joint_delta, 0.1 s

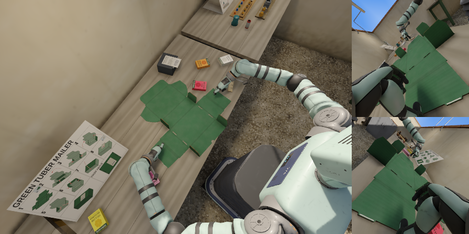R joints 43 55 -34 79 126 -73 -44, 537 -248 33, 6 18 -98, 28 94 19, 30, tips 13 10 91, 13 68 91, 5 37 62. L joints 45 56 -36 74 131 -75 -48, 544 266 33, 6 -18 -98, -26 95 -19, 30, tips 13 -10 91, 13 -69 91, 5 -37 62. Torso joints 242. Base. Camera 325 312 937, 30 -26 -92, -73 -68 -4

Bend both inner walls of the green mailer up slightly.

R475488502480499495457500t500500500i500500500m500500501 L475485505474503490454499t501500500i499500500m500500500 B500500500
